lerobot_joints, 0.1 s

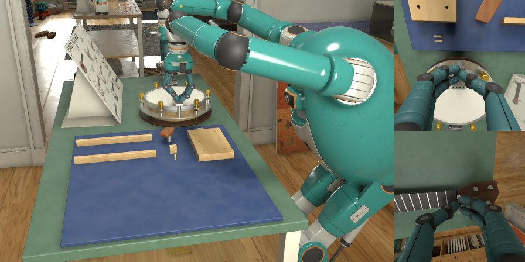R joints 113 90 -74 76 -86 99 -81, 549 -493 104, 0 -12 -99, 6 -99 12, 0, tips 0 -9 145, 12 9 146, -12 8 146. L joints 132 36 -79 79 -75 93 75, 524 -31 102, 0 0 -100, 100 6 0, 0, tips 0 7 143, 12 -7 145, -12 -7 145. Torso joints 361. Base. Camera 601 1279 568, -9 -91 -41, -99 10 0
{"right_j1.pos": 113.0, "right_j2.pos": 90.2, "right_j3.pos": -74.3, "right_j4.pos": 76.3, "right_j5.pos": -85.6, "right_j6.pos": 98.9, "right_j7.pos": -80.9, "right_grip.pos": 0, "right_thumb_x.pos": 0.0, "right_thumb_y.pos": -8.7, "right_thumb_z.pos": 144.5, "right_index_x.pos": 11.5, "right_index_y.pos": 8.5, "right_index_z.pos": 145.8, "right_middle_x.pos": -11.5, "right_middle_y.pos": 8.3, "right_middle_z.pos": 146.0, "left_j1.pos": 131.5, "left_j2.pos": 35.9, "left_j3.pos": -79.3, "left_j4.pos": 78.6, "left_j5.pos": -74.6, "left_j6.pos": 92.7, "left_j7.pos": 75.3, "left_grip.pos": 0, "left_thumb_x.pos": 0.0, "left_thumb_y.pos": 7.3, "left_thumb_z.pos": 143.2, "left_index_x.pos": 11.5, "left_index_y.pos": -7.4, "left_index_z.pos": 145.0, "left_middle_x.pos": -11.5, "left_middle_y.pos": -7.4, "left_middle_z.pos": 144.9, "t1.pos": 361.0, "forward.pos": 0.0, "left.pos": 0.0, "turn_left.pos": 0.0}

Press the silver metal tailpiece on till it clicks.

{"right_j1.pos": 113.0, "right_j2.pos": 90.2, "right_j3.pos": -74.3, "right_j4.pos": 76.3, "right_j5.pos": -85.6, "right_j6.pos": 98.9, "right_j7.pos": -80.9, "right_grip.pos": 0, "right_thumb_x.pos": 0.0, "right_thumb_y.pos": 4.5, "right_thumb_z.pos": 137.8, "right_index_x.pos": 11.5, "right_index_y.pos": -0.7, "right_index_z.pos": 142.1, "right_middle_x.pos": -11.5, "right_middle_y.pos": -1.8, "right_middle_z.pos": 141.9, "left_j1.pos": 131.3, "left_j2.pos": 35.9, "left_j3.pos": -79.4, "left_j4.pos": 78.7, "left_j5.pos": -74.7, "left_j6.pos": 92.5, "left_j7.pos": 75.4, "left_grip.pos": 0, "left_thumb_x.pos": 0.0, "left_thumb_y.pos": 5.0, "left_thumb_z.pos": 142.5, "left_index_x.pos": 11.5, "left_index_y.pos": -5.0, "left_index_z.pos": 144.4, "left_middle_x.pos": -11.5, "left_middle_y.pos": -4.8, "left_middle_z.pos": 144.3, "t1.pos": 361.0, "forward.pos": 0.0, "left.pos": 0.0, "turn_left.pos": 0.0}
